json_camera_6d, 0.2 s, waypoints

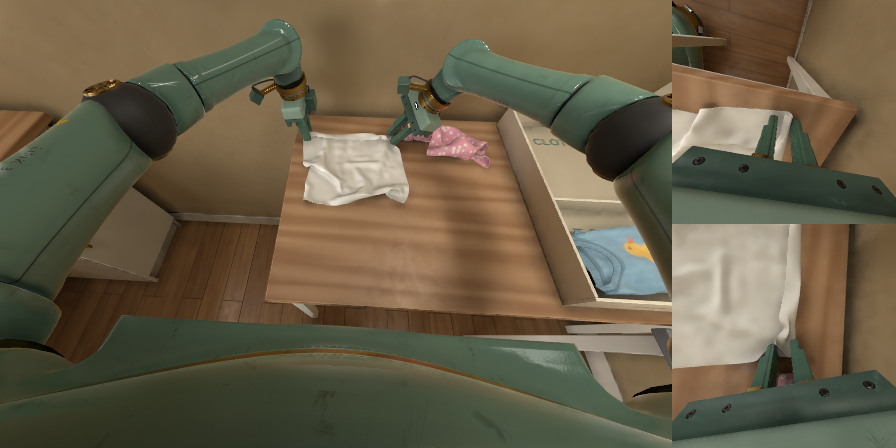R 157 -240 610, -43 28 86, -23 -95 20, 19. L -79 -252 616, 14 39 91, 5 -92 39, 19. Base. Head 3 64. Camera 460, 0 -44 -90
{"right": {"position": [0.157, -0.240, 0.610], "rotation": [-0.873, 0.108, -0.476, -0.226, -0.954, 0.198], "gripper": 0.019}, "left": {"position": [-0.079, -0.252, 0.616], "rotation": [-0.989, 0.006, 0.146, 0.051, -0.921, 0.385], "gripper": 0.019}, "base": [0.000, 0.000, 0.000], "head": [0.057, 1.109]}

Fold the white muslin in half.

{"right": {"position": [0.159, -0.244, 0.611], "rotation": [-0.891, 0.122, -0.437, -0.228, -0.953, 0.200], "gripper": 0.028}, "left": {"position": [-0.079, -0.256, 0.618], "rotation": [-0.991, -0.005, 0.130, 0.052, -0.931, 0.362], "gripper": 0.028}, "base": [0.000, 0.000, 0.000], "head": [0.057, 1.109]}
